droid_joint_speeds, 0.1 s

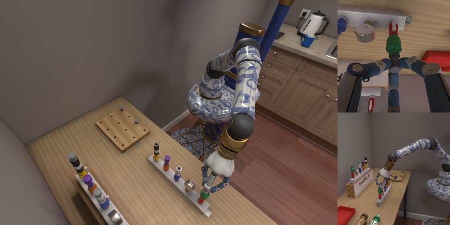R joints -58 41 -19 73 3 45 -31, 541 442 974, 40 15 -91, 20 95 24, 16, tips 0 -13 146, 14 9 146, -15 9 146. Torso joints 501. Base. Camera 833 536 1587, -45 -54 -71, -81 59 7

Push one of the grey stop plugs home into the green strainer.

[0.00, -0.08, 0.00, -0.10, -0.02, 0.17, -0.01, 0.88, 0.000, -0.012, -0.003, 0.013, 0.009, -0.005, -0.012, 0.015, -0.005, 0.001, 0.000, 0.000, 0.00]
